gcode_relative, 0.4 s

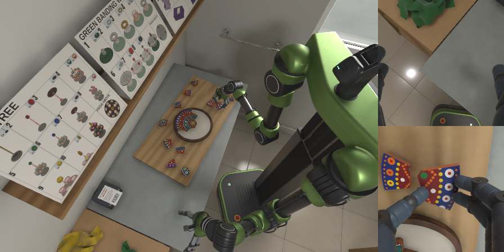R 217 -532 75, -1 0 -100, -79 61 0, 31, tips 0 -24 146, 12 25 147, -12 22 147. L 575 259 316, 57 4 -82, 7 -100 0, 126, tips 0 75 145, 12 -74 147, -12 -74 147. Base. Camera 579 374 1357, -8 -51 -86, -99 15 0

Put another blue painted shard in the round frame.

T1 G91 G1 X35.8 Y12.1 Z-0.4 A0.0 B0.0 C24.5 S16.1
